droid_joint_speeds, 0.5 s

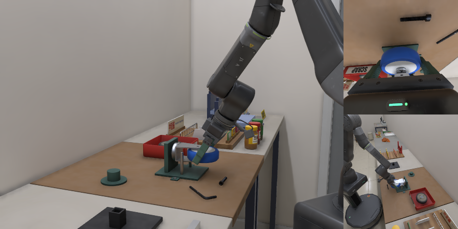R joints -15 40 100 47 18 -68, 540 137 66, 38 33 -86, -67 75 0, 99. Torso joints 505. Base. Camera -367 689 375, 88 -43 -17, -44 -90 -1

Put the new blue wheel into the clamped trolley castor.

[-0.03, 0.03, -0.05, -0.07, 0.00, 0.10, 0.19, 0.000, 0.000, 0.000, 0.000]
